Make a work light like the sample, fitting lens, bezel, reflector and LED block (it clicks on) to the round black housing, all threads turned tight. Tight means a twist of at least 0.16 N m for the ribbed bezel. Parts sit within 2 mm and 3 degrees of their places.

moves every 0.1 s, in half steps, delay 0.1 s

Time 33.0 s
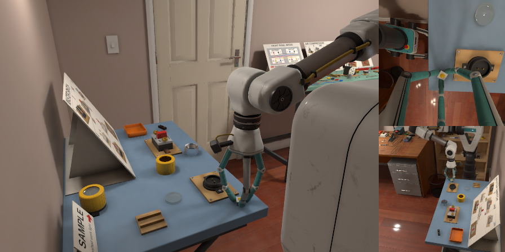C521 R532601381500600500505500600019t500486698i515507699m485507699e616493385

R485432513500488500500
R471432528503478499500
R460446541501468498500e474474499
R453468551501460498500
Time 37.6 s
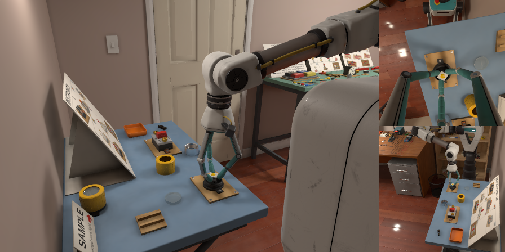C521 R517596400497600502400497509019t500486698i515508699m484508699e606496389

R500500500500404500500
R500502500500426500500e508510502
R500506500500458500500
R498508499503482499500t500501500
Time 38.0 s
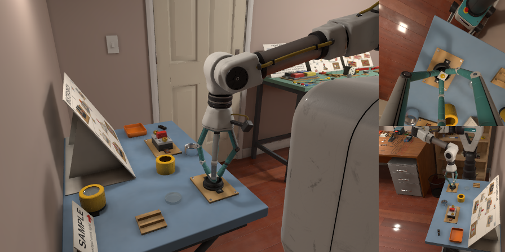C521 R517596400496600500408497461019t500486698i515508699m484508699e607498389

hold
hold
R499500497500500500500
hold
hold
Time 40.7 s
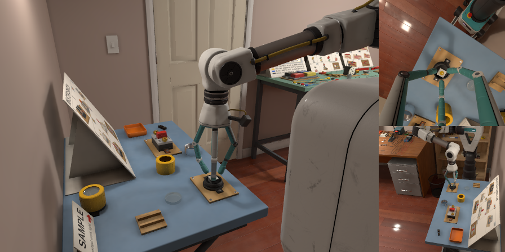C521 R516594400500600500409500458030t500479700i519511700m481510700e604497389

Rt500503499i497498499m503498499
Rt500506498i492495497m508495497
Rt500503500i497499500m503499500
Rt500502500i497499500m503499500
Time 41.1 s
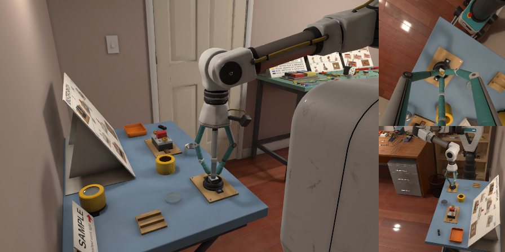C521 R516594400500600500409500458010t500488698i510506698m490505698e604497389

Rt500504499i495497499m506497499
Rt500500501i499499501m500500501
Rt500503499i497498499m503498499
Rt500498501i502501501m497501501
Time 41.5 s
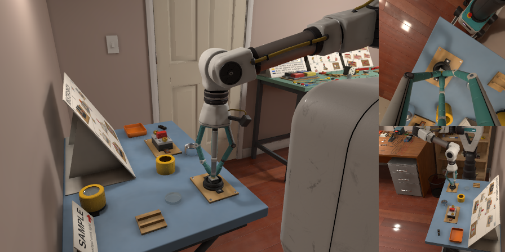C521 R516594400500600500409500458005t500491699i507504699m493504699e604497389

Rt500499501i501501501
Rm498501501
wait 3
R499504497
R499510497
R499516497
R499516497
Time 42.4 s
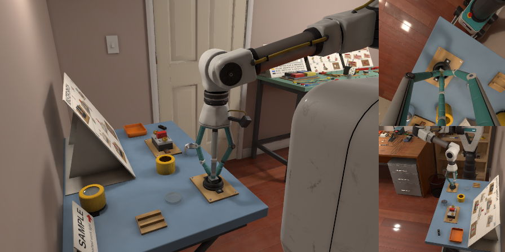C521 R516595400500600500409500458006t500490700i508505700m492504699e604498389

R499518497t500501499
R499522497
R501524498m500501501
Rm500501500
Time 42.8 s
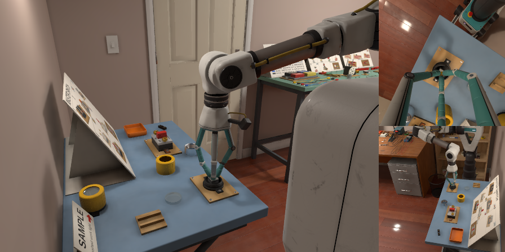C521 R516596400499600501409499458006t500489700i508504698m492503699e604498390

Rt500506498i494498499m506498499
Rt500510496i489495496m511495496
Rt500515495i484491494m517492494
R499518497t500515495i484491494m515492494
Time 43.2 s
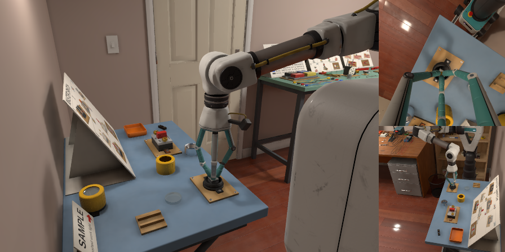C521 R516596400499600501409500458004t500490699i507504697m494503698e604499390

R499508497t500504497i495497497m505497497
R499494497t500485500i514508501m486508501
R497466501t500473501i527516502m473516502e505478494
R495436511t500470502i530518503m469518503
R488428534t500483501i519511501m481512501
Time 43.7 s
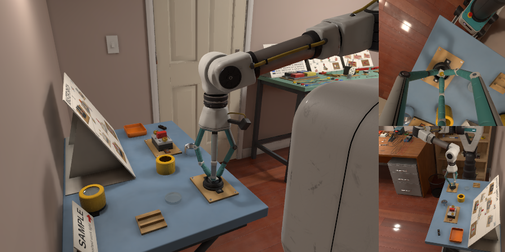C521 R516593401500600500409500458044t500470699i524514699m476513699e604496389

R480446561500498500500i506503500m494504500
R473472589498496499500
R466488608500496500500e446516510
R465496614500496500500i499500500e438518510
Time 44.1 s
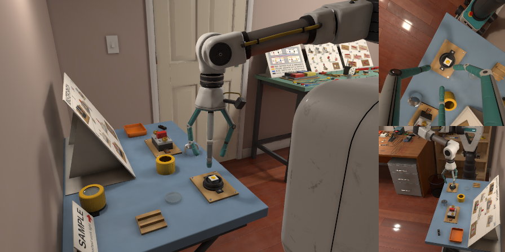C521 R512585413500600499410499457069t500459700i536520699m465521699e598495389

R464496618503494499500
R464498616
R463498615503496499500
R467502606502496501500e408536498
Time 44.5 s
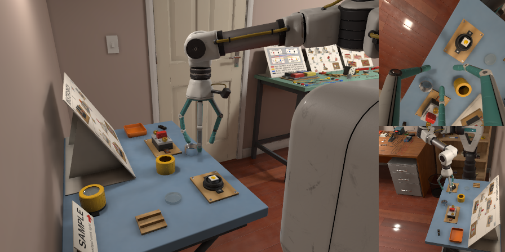C521 R506585434500600499411500454069t500459700i535520699m465521699e584500391

R471508593
R481522564
R487534536504498500500
R495536515
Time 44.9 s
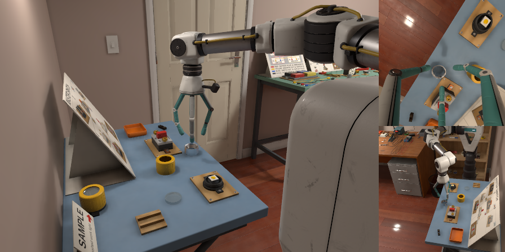C521 R501587449500600499412499453069t500459700i535520699m465521699e571506390

R498528504
hold
hold
hold
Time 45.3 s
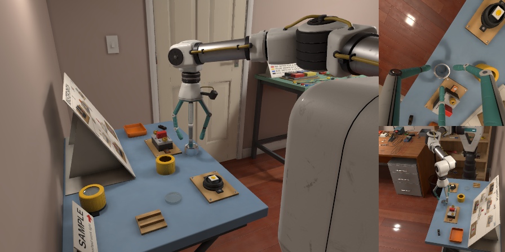C521 R501592451500600500412500452069t500459700i535520699m465521699e571509390

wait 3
R498498495
hold
R500498496
hold
hold
